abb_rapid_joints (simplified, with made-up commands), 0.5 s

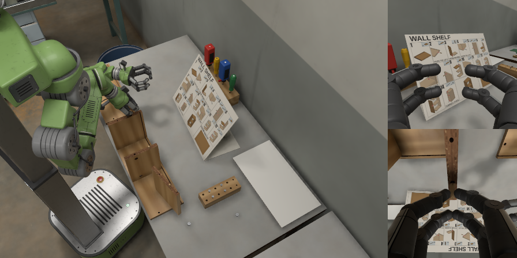R joints -33 -62 60 118 23 -124 0, 323 -141 257, 39 -15 -91, 34 94 -1, 4, tips 18 -9 147, 18 10 147, -18 6 146, -18 -7 146. L joints -6 -27 55 42 121 -66 -5, 518 -50 220, 50 -86 0, -86 -50 0, 31, tips 18 23 131, 18 -23 130, -18 -23 131, -18 22 130. Torso joints 810. Base. Camera -176 -936 1389, 43 38 -82, 66 -75 0
T_ROB_R: MoveAbsJ [-33.4,-62.1,59.8,117.5,22.8,-123.6,0.2], v10, fine, tool0;
T_ROB_R: g_MoveTo 3.6;
T_ROB_R: Set_thumb [18.1,-9.4,147.1];
T_ROB_R: Set_index [18.4,10.2,147.0];
T_ROB_R: Set_middle [-18.4,6.2,145.7];
T_ROB_R: Set_ring [-18.4,-6.9,146.1];
T_ROB_L: MoveAbsJ [-5.6,-26.8,55.2,42.3,121.4,-66.2,-5.5], v10, fine, tool0;
T_ROB_L: g_MoveTo 30.6;
T_ROB_L: Set_thumb [18.4,23.4,130.5];
T_ROB_L: Set_index [18.4,-23.2,130.4];
T_ROB_L: Set_middle [-18.4,-22.9,130.7];
T_ROB_L: Set_ring [-18.4,22.3,130.1];
Set_torso [810.3];
Set_base [0.0,0.0,0.0];

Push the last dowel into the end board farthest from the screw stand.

T_ROB_R: MoveAbsJ [-33.6,-61.2,58.2,117.0,21.8,-122.0,0.0], v20, fine, tool0;
T_ROB_R: g_MoveTo 0.0;
T_ROB_R: Set_thumb [18.1,-4.7,145.4];
T_ROB_R: Set_index [18.4,3.2,144.5];
T_ROB_R: Set_middle [-18.4,2.7,144.1];
T_ROB_R: Set_ring [-18.4,-3.5,144.8];
T_ROB_L: MoveAbsJ [-5.6,-26.8,55.4,42.0,121.5,-66.3,-5.6], v10, fine, tool0;
T_ROB_L: Set_thumb [18.4,23.1,131.2];
T_ROB_L: Set_index [18.4,-23.3,130.3];
T_ROB_L: Set_middle [-18.4,-23.1,130.9];
T_ROB_L: Set_ring [-18.4,22.4,130.0];
